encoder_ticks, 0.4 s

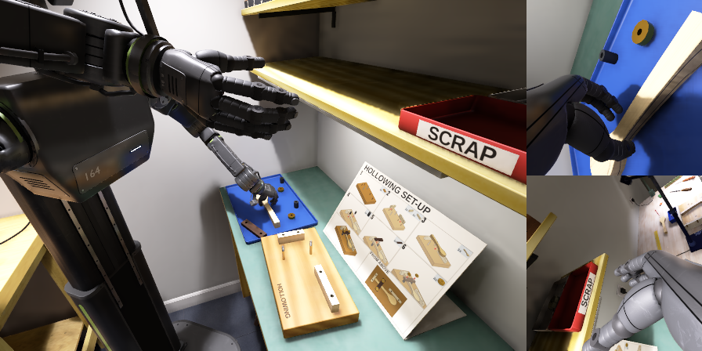R joints 142 40 -120 134 -134 69 22, 515 -79 646, 74 65 -16, 59 -75 -30, 81, tips 13 -10 103, 18 89 104, 3 90 105, -11 90 102, -24 88 86. L joints -26 54 -20 97 -4 -64 76, 258 489 38, -31 28 -91, -78 -63 7, 35, tips 13 -15 105, 20 -62 105, 5 -62 106, -9 -33 55, -18 -33 50. Torso joints 920. Base. Camera 619 -371 703, -34 80 -49, 93 35 -8
3669,2505,679,3569,529,2830,2301,81,13,-10,103,18,89,104,3,90,105,-11,90,102,-24,88,86,1755,2661,1824,3155,2005,1319,2910,35,13,-15,105,20,-62,105,5,-62,106,-9,-33,55,-18,-33,50,920,0,0,2048

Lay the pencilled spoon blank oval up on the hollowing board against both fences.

3669,2505,679,3569,528,2830,2301,81,13,-10,103,18,89,104,3,90,105,-11,90,102,-24,88,86,1773,2637,1811,3119,1986,1337,2909,19,13,-22,105,20,-53,105,5,-52,106,-9,-33,55,-18,-33,50,920,0,0,2048
